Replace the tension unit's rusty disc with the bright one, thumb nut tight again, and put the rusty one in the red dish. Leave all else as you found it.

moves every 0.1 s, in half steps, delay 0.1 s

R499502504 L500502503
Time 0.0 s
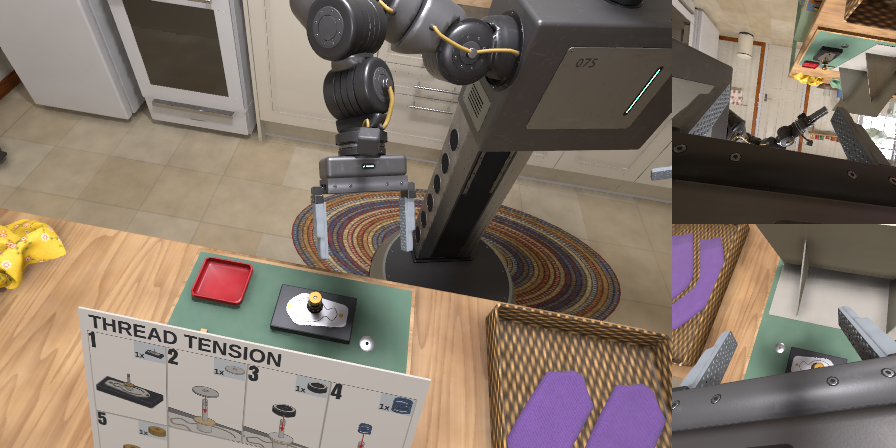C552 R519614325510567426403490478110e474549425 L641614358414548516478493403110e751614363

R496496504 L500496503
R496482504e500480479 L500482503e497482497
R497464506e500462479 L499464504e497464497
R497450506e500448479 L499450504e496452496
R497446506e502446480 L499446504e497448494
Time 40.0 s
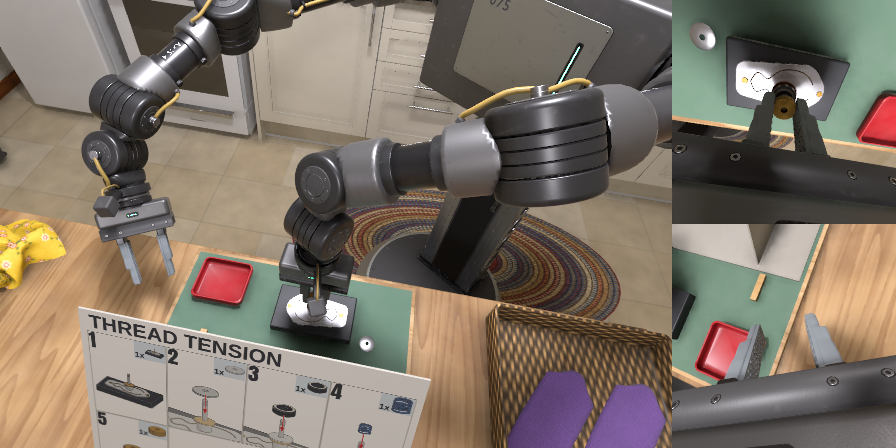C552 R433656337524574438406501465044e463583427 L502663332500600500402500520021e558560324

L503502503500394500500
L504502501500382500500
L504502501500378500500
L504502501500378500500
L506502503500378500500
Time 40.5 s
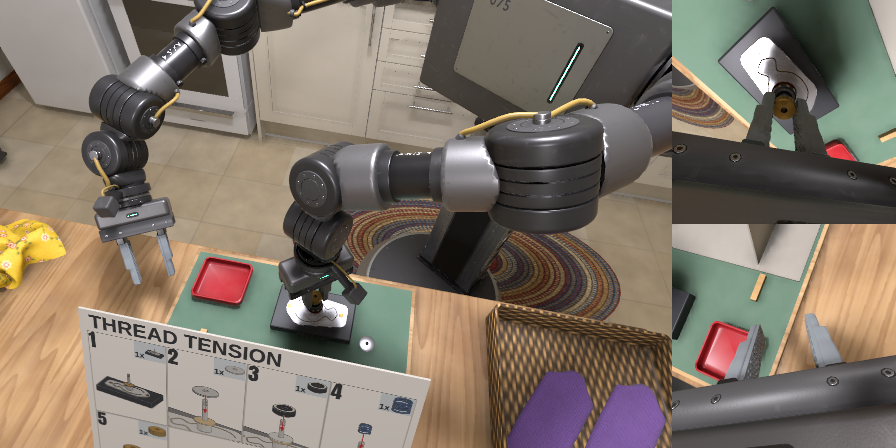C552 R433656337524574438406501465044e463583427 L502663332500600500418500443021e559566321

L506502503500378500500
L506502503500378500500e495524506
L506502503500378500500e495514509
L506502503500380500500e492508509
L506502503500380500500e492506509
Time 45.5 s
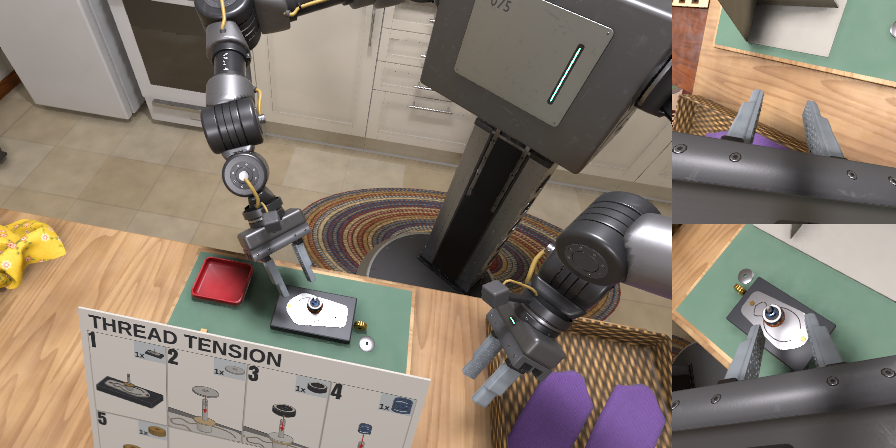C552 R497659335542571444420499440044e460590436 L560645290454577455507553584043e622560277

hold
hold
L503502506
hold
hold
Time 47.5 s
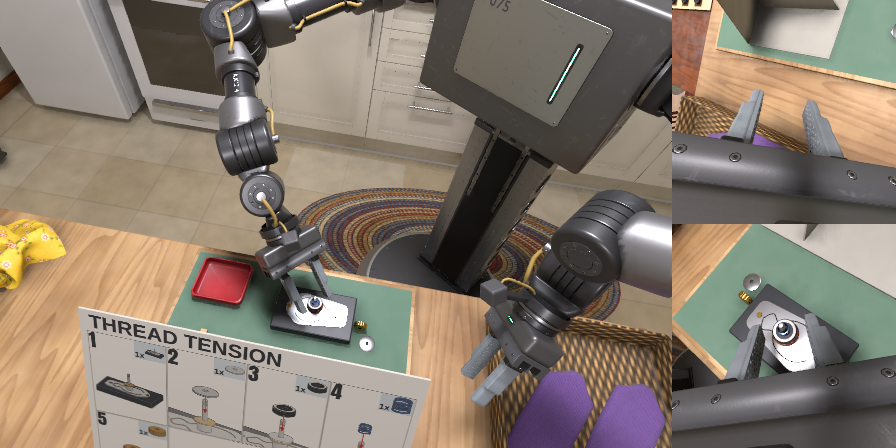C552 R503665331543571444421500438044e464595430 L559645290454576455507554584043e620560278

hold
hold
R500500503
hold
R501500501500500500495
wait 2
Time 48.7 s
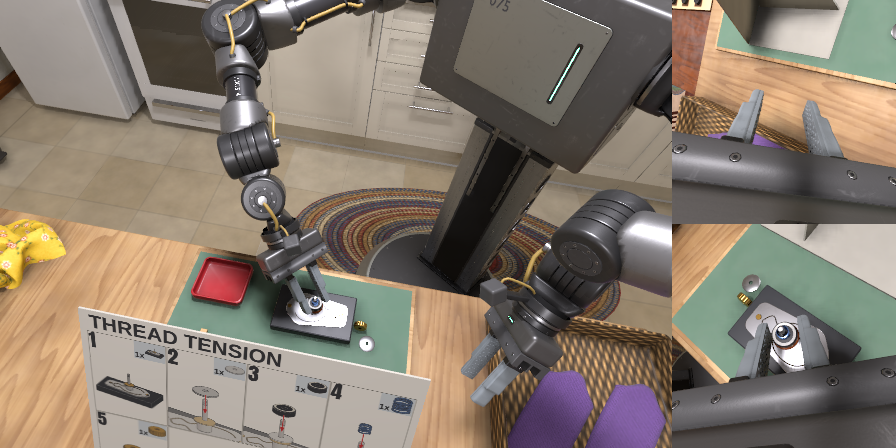C552 R503666330544571444421500438029e464595429 L559645290454576455507554584043e620560278

hold
R503500503500500500495
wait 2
R501496501
R501486501
R501474501
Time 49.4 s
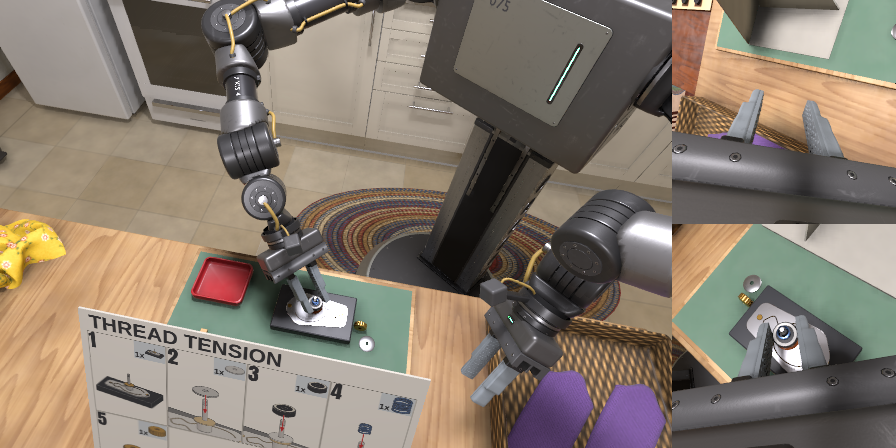C552 R504665330544571444421500438026e464595429 L559645290454576455507554584043e620560278

R500466503
R501462501
R503458503
R499462501
R493470499
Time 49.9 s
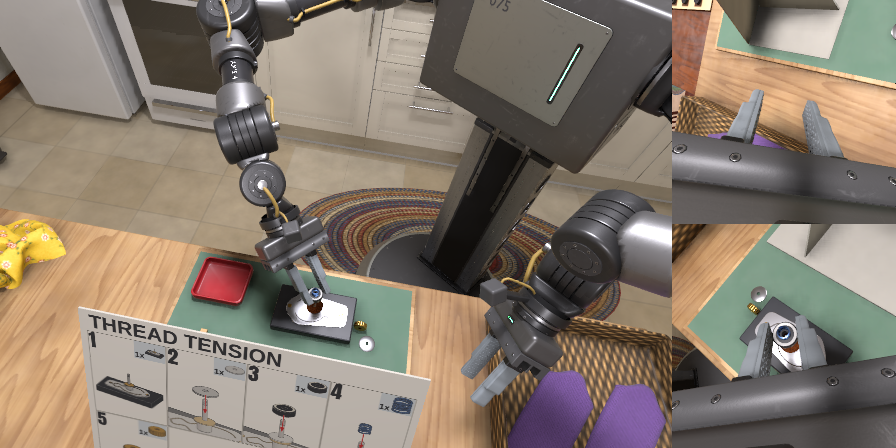C552 R503656330544571444421500438026e462590430 L559645290454576455507554584043e620560278

R476488494
R453508486
R436526482
R425534478
R421534477
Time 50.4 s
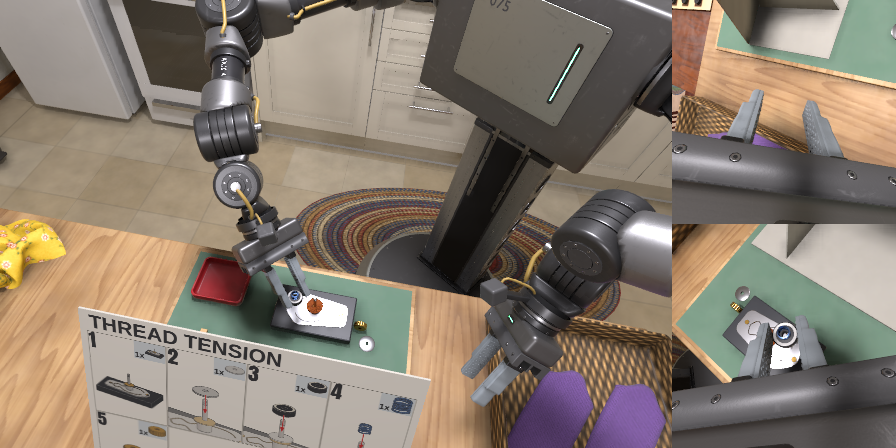C552 R493656327544571445421501438026e463588429 L559645290454576455507554584043e620560278

R421534477
R428540478
R434550480
R451558488
R473560497
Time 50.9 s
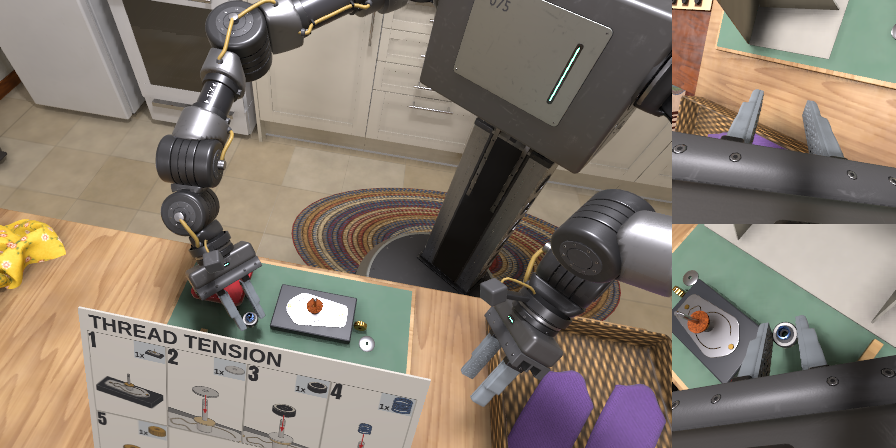C552 R474667321544570445422501438026e468591419 L559645290454576455507554584043e620560278

R493552502
R500536506
R503520506
R503510506
hold
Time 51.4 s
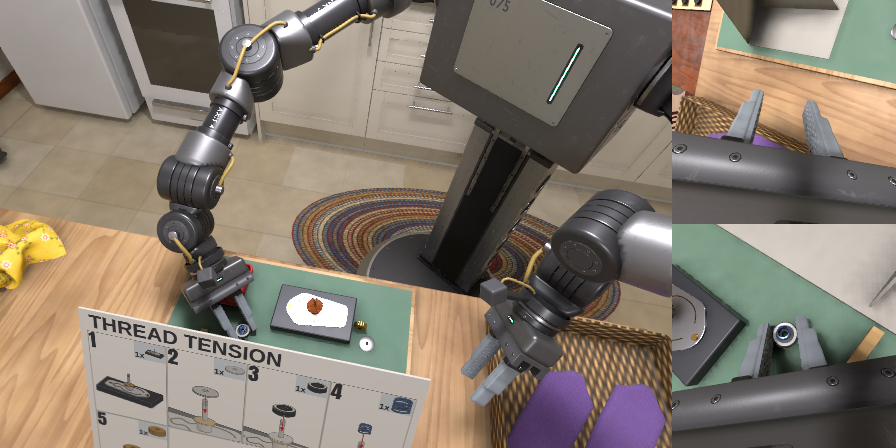C552 R471676320544571444421500438026e473598413 L559645290454576455507554584043e620560278

hold
R506500505
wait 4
R506500505
hold
hold
hold
R504500504500500500518
hold
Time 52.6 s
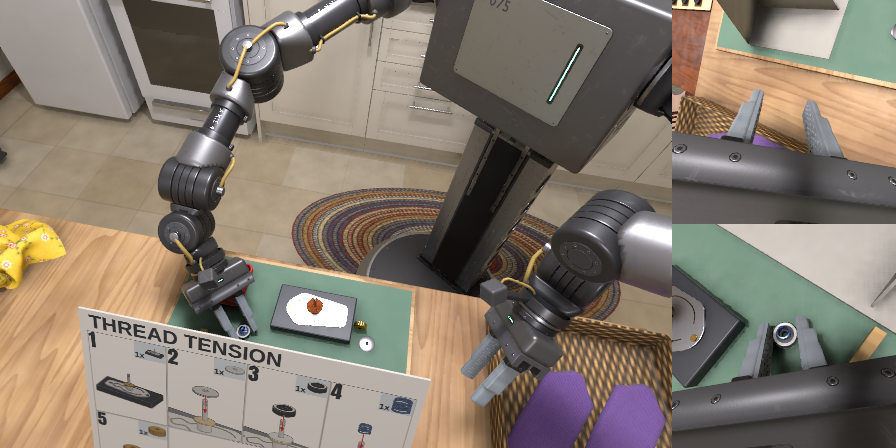C552 R471677320544571444421500438030e473598413 L559645290454576455507554584043e620560278

hold
hold
R503492508
R500478511
R502460518
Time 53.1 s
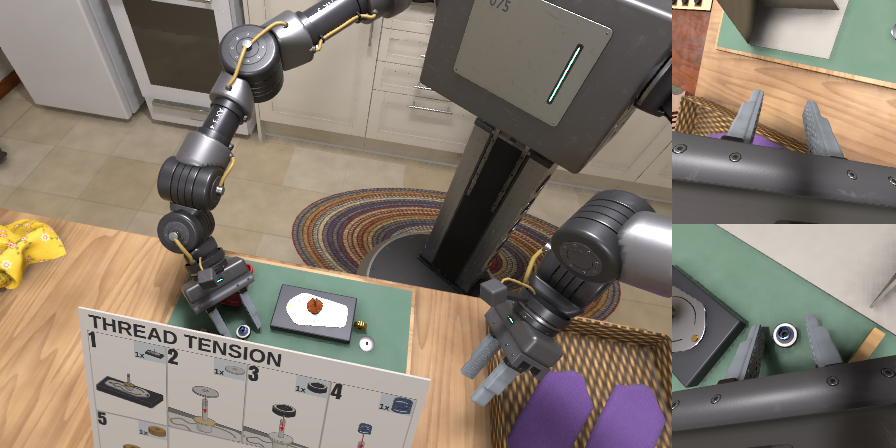C552 R471676320544571444421500438044e473598413 L559645290454576455507554584043e620560278

R510442525
R531438534
R558454540
R580470543
R585478543
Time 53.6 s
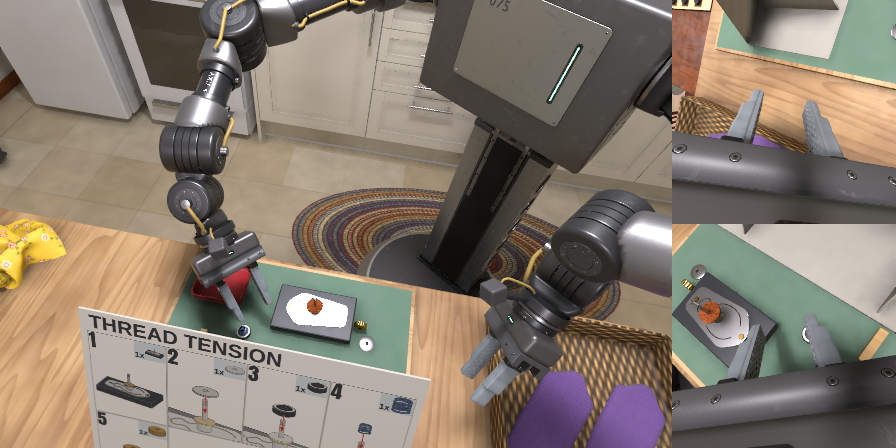C552 R478663327543571444421500438044e465590425 L559645290454576455507554584043e620560278

R587482539
R589490533
R581508518
R564528496500500500500
R544538481
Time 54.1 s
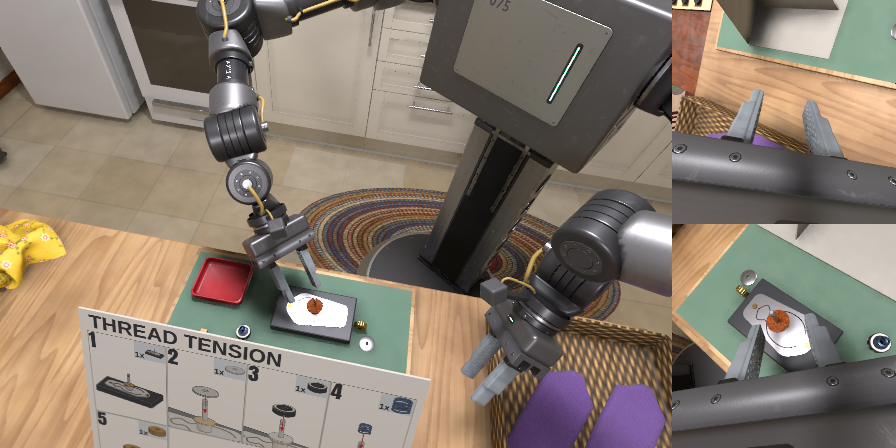C552 R499661334543571444421500439044e461592434 L559645290454576455507554584043e620560278

R529536480
R514522488
hold
hold
hold
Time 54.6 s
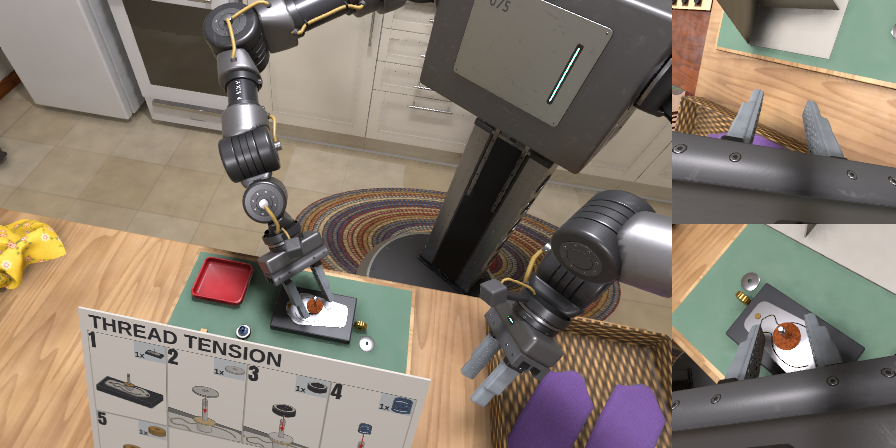C552 R504667330543571444421500439044e464597429 L559645290454576455507554584043e620560278

hold
R501500501500500500495
hold
hold
hold
hold
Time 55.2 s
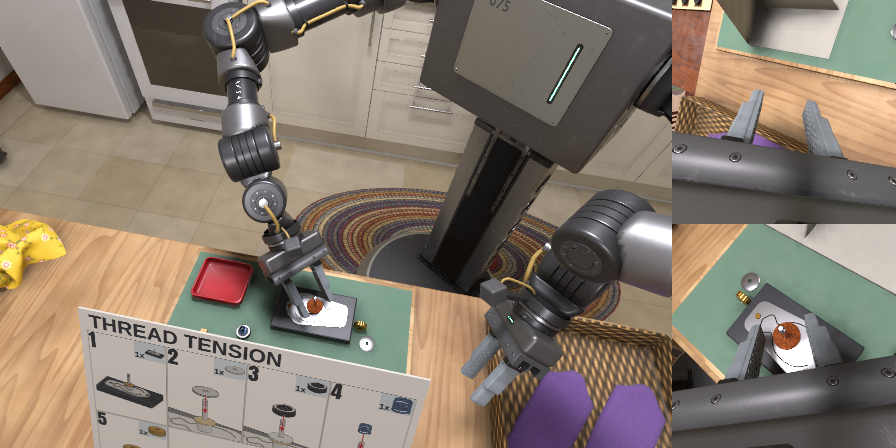C552 R504667330543571444421500439044e464596429 L559645290454576455507554584043e620560278

hold
R501502501500500500495
hold
R503502503500500500495
hold
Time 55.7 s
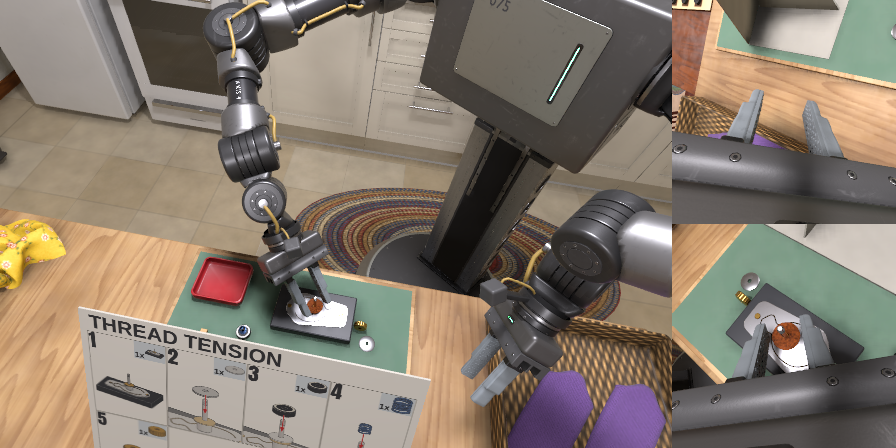C552 R504667330544571444421500439030e464597429 L559645290454576455507554584043e620560278

R503500503500500500495
hold
R501498501
R501488501
R501478501499500501505
R500466503
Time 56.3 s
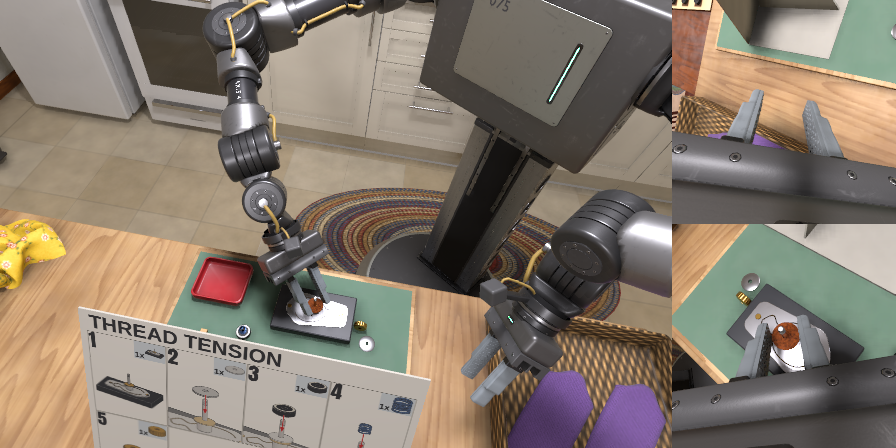C552 R504666330544571444421500439029e464595429 L559645290454576455507554584043e620560278

R503460503500500500500
R501456501
R500458503
R492464506
R478472509
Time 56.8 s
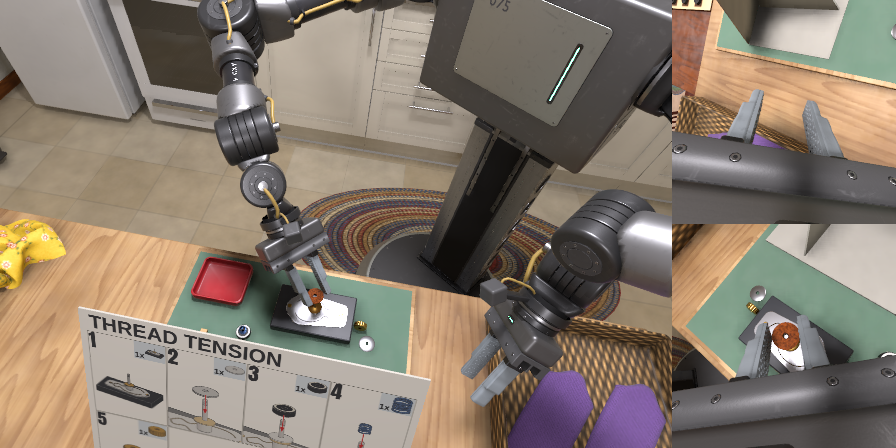C552 R503657330543571444421500439029e462590430 L559645290454576455507554584043e620560278

R448492518
R421508527
R401518534
R395520534
R392520534
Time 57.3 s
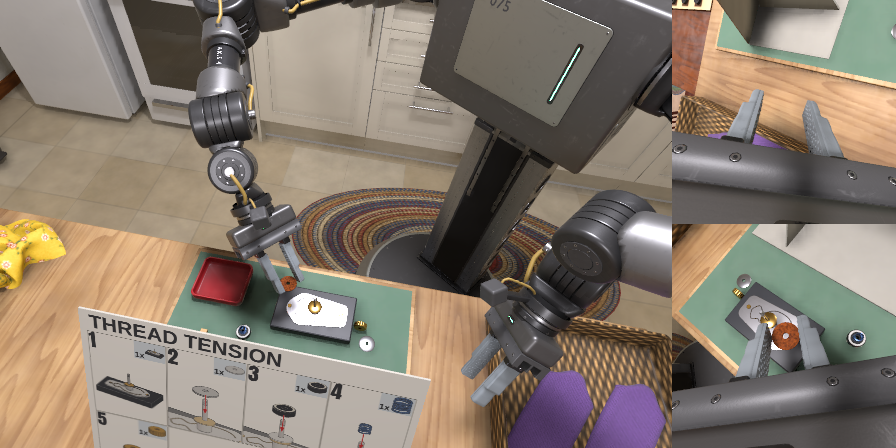C552 R489655335544571444421500438029e460587436 L559645290454576455507554584043e620560278

R395522534
R401534534
R415552531
R442570522
R469576513
